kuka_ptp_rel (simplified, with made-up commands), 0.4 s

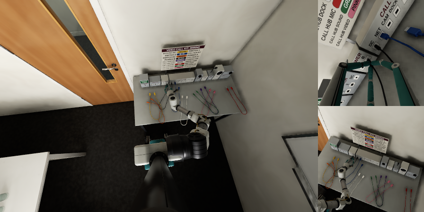R joints 27 35 -65 76 -36 -34 -82, 720 -202 48, 89 3 -46, -46 -1 -89, 5, tips 0 -9 198, 7 3 199, -10 4 199. Torso joints 484. Base. Camera 32 -15 1203, 36 -4 -93, -13 -99 0

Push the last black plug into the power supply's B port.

PTP_REL {A1 0.88, A2 -0.63, A3 -0.12, A4 -1.30, A5 0.55, A6 0.61, A7 -0.30}
GRIP(0.0)
